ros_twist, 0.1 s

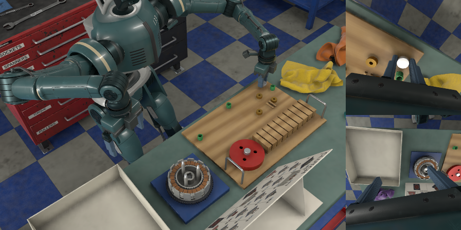R 360 -389 1187, 0 0 -100, 0 100 0, 110. L 465 324 893, 1 0 -100, -1 100 0, 28. Base. Camera 902 -828 2032, -43 51 -74, 81 59 -6

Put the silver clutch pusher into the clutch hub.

right_twist: {linear: {x: 0.000, y: 0.000, z: 0.000}, angular: {x: 0.00, y: 0.00, z: 0.00}}
right_gripper: {position: 0.110}
left_twist: {linear: {x: 0.008, y: -0.049, z: 0.051}, angular: {x: 0.00, y: 0.00, z: 0.00}}
left_gripper: {position: 0.000}
cmd_vel: {linear: {x: 0.000, y: 0.000}, angular: {z: 0.00}}
